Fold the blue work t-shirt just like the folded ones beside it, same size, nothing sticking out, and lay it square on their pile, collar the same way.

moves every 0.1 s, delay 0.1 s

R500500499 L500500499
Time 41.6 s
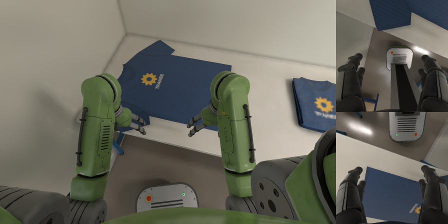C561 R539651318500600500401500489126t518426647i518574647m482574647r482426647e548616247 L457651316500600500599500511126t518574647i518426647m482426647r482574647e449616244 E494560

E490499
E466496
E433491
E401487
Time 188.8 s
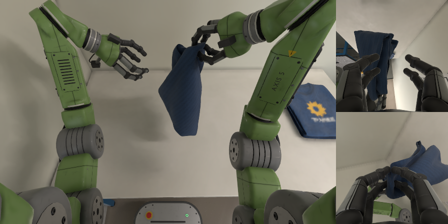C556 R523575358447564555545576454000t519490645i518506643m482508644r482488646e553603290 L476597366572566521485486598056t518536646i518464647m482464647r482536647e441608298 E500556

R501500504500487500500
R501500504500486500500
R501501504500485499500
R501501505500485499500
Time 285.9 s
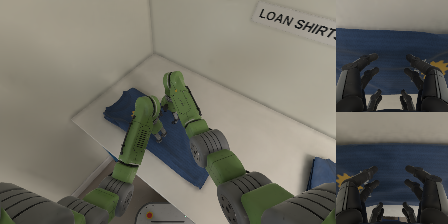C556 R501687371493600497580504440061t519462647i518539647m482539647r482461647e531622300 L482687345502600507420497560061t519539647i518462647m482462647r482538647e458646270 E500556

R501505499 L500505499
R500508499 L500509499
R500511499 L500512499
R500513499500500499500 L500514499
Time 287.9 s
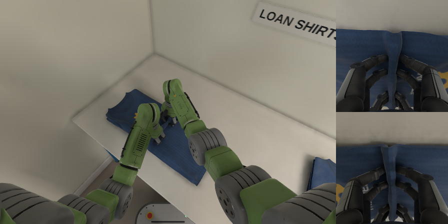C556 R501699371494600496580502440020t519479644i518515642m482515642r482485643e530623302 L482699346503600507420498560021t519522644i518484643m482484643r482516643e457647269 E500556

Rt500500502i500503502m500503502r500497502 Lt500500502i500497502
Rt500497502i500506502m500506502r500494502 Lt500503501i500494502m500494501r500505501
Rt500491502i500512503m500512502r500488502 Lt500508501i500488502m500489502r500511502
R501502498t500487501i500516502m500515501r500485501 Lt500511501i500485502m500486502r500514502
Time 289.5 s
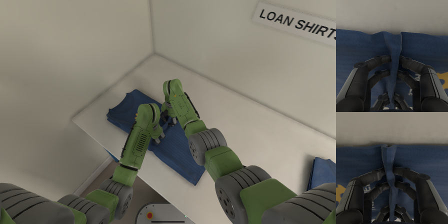C556 R501699371494600496580502440007t519486641i518508640m482512641r482491640e530623302 L482699345503600507420498560005t518514642i518493640m482491640r482510641e457647268 E500556

Rt500499502i500502502m500501501r500499502 Lt500501502i500498503m500499502r500500502
Rt500496501i500505502m500503501r500496502 Lt500504502i500494503m500495503r500504502
Rt500491502i500512503m500509502r500489503 Lt500509502i500487503m500488503r500511502
Rt500488503i500516504m500513503r500485503 Lt500513502i500483503m500484503r500516502
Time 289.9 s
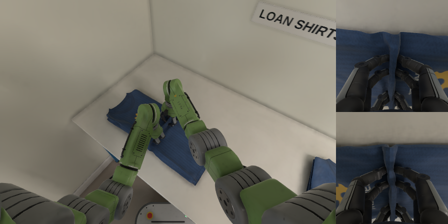C556 R501699371494600496580502440012t519484644i518512643m482515644r482487644e530623302 L482699346503600507420498560009t518515644i518489644m482488644r482512644e457647269 E500556

Rt500488502i500516503m500512502r500487502 Lt500513503i500483503r500514502
Rt500490502i500515503m500509502 Lt500511502i500485502m500491501
Rt500493501i500513502m500506501 Lt500509502i500487502m500494501
Rt499495501i500512502 L500503499m500496500
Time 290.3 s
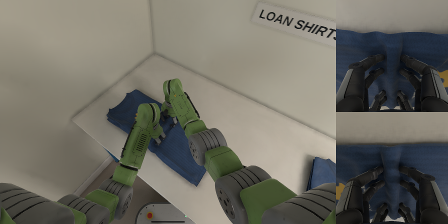C556 R501698372494600496580502440036t519472646i518524645m482527646r482474646e530623302 L482698346503600507420498560034t518526646i518476645m482473646r482527646e457647269 E500556

Rt500501500i500504501m500499500r500501500 Lt500501501i500496501m500501500r500498500
Rt500505499i500495500m500492499r500507499 Lt500494499i500508499m500511498r500490498
Rt500515496i500480495m500479494r500520494 Lt500486496i500520494m500523493r500478493
Rt500523492i500468488m500467487r500532487 Lt500479492i500529489m500530488r500471488
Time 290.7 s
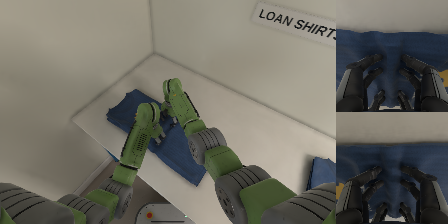C556 R501698372495600496580502440037t519473646i518525645m482525646r482476646e530623302 L482698346503600507420498560033t518525646i518476645m482477646r482523646e457647269 E500556

Ri500473490m500474489r500525490 Lt500486496i500519494m500518494r500483494
Rt500508498i500489497m500489496r500511497 Lt500496500i500505500m500505500r500495500
Rt500502501i500498501m500495499r500505500 Lt500500502i500499503m500501502r500499502
Rt500500502i500501502m500498501r500501501 Lt500501502i500498503m500499502r500501502
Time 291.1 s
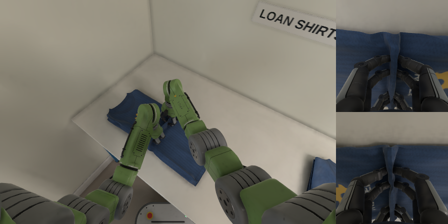C556 R501699371494600496580502440004t518487642i518507641m482510642r482490642e530623302 L482699345503600507420498560006t518513643i518491641m482490642r482510642e457647268 E500556

Rt500499502i500501502m500499501r500500501 Li500498502m500498501
Rt500497502i500504502m500502501r500498501 Lt500503502i500496502m500496502r500503501
Rt500493502i500509503m500507502r500492502 Lt500507502i500491502m500492502r500508502
Rt500491503i500513503m500511503r500489503 Lt500509502i500488503m500489502r500511502
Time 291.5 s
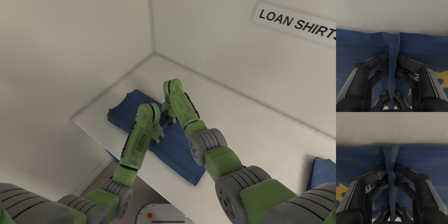C556 R501699371494600496580502440008t518486644i518510644m482512644r482488644e530623302 L482699346503600507420498560009t518514644i518489644m482488644r482512644e457647269 E500556

Rt500491502i500513502m500511502r500489502 Lt500509503i500488503r500510502
Rt500492502i500512502m500509501r500493501 Lt500509502i500489502m500493501r500506501
Rt500494501i500510502m500507501 Li500490502m500495501
Rt500495501i500509502r500499500 Lt500507501m500498501
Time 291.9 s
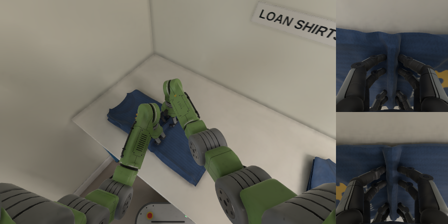C556 R501698372494600496580502440026t518478646i518520645m482523646r482477646e530623302 L482698346503600507420498560024t518521646i518480645m482478646r482522646e457647269 E500556

Rt500500501i500502502m500499501r500502501 Lt500501501i500498501m500502500r500498500
Rt500505499i500494499m500492498r500507498 Lt500493499i500510498m500512497r500488497
Rt500516495i500480493m500477492r500521492 Lt500482494i500524491m500525490r500475490
Rt500525490i500467485m500466484r500533484 Lt500475489i500534484m500534483r500466483
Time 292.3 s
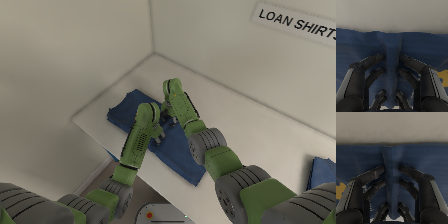C556 R501698372494600496580502440025t518479646i518520645m482521646r482481646e530623302 L482698346502600507420498560022t518520646i518482645m482483645r482517645e457647269 E500556

Rt500519492i500474489m500474488r500525488 Lt500483493i500522490m500521490r500479490
Rt500508498i500489497m500487496r500513496 Lt500493498i500509497m500511496r500489496
Rt500505499i500493498m500491498r500509498 Lt500495499i500506499m500507498r500492498
Rt500503500i500496499m500495499r500505499 Lt500497500i500504500m500505499r500495499
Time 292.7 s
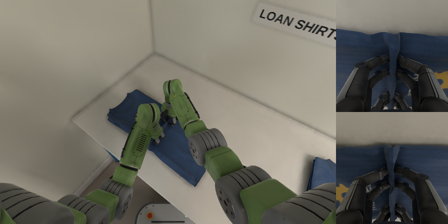C556 R501699371494600496580502440003t518489643i518508642m482510642r482491642e530623302 L482699345503600507420498560004t518512643i518491642m482490642r482509642e457647268 E500556

Rt500504499i500494499m500493498r500507498 Lt500495499i500506499m500507498r500493498
Rt500506499i500492498m500491497r500509497 Lt500489496i500515494m500516493r500484493
Rt500508497i500488496m500488495r500513495 Lt500486494i500518491m500520491r500480490
Rt500516493i500477489m500477488r500523488 Lt500480490i500526485m500527485r500473484
Rt500520490i500473484m500472484r500528484 Lt500480490i500527485m500528484r500472484
Rt500521489i500472483m500471483r500529483 Lt500480489i500527484
Lt500479489r500472483
